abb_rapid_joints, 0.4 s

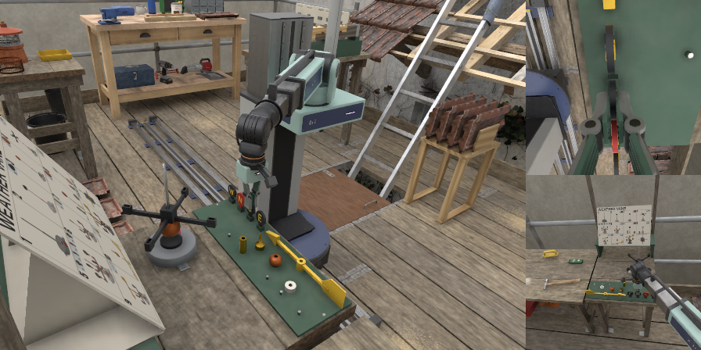R joints 56 88 70 70 0 -88 -56, 386 -497 829, 0 0 -100, -1 -100 0, 5. Torso joints 591. Base. Camera 1090 -981 1424, -69 51 -51, 57 82 5
MoveAbsJ [55.9,87.6,70.2,70.2,-0.1,-87.8,-55.6], vmax, fine, tool0;
g_MoveTo 4.7;
Set_torso [590.9];
Set_base [0.0,0.0,0.0];

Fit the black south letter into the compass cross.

MoveAbsJ [57.5,94.7,91.7,91.7,0.4,-94.8,-51.0], vmax, fine, tool0;
g_MoveTo 0.0;
